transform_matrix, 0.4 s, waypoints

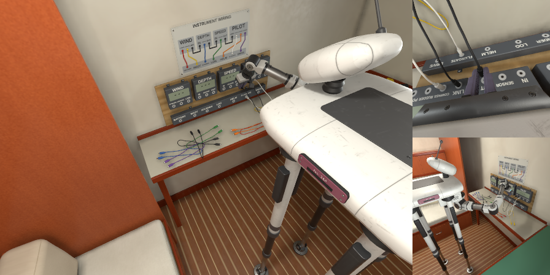R 842 -112 994, 50 1 -87, -1 100 0, 12. Base. Camera -188 524 1705, 69 -24 -68, -42 -90 -11
matrix: -0.869 -0.009 0.495 0.842 -0.007 1.000 0.006 -0.112 -0.496 0.001 -0.869 0.994; gripper: 0.012
base: 0.000 0.000 0.000

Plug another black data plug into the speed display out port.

matrix: -0.869 -0.010 0.494 0.842 -0.008 1.000 0.006 -0.112 -0.494 0.001 -0.869 0.992; gripper: 0.000
